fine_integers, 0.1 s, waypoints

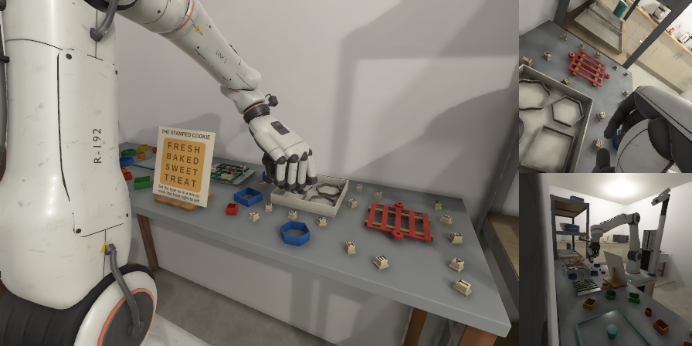R 523 -45 883, -1 2 -100, -21 -98 -2, 8, tips 25 45 155, 25 88 157, 9 62 105, -14 57 94, -30 56 84. Base. Camera -25 -268 1189, 81 44 -39, 47 -88 -2
52300,-4468,88312,-31023,3272,117,832,2460,4533,15472,2503,8775,15671,924,6216,10477,-1392,5738,9390,-3009,5593,8411,0,0,0

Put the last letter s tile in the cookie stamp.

51006,-5893,87806,-31178,3562,105,831,2380,4466,15482,2487,8695,15654,918,6241,10421,-1393,5740,9330,-2973,5598,8424,-37,13,1
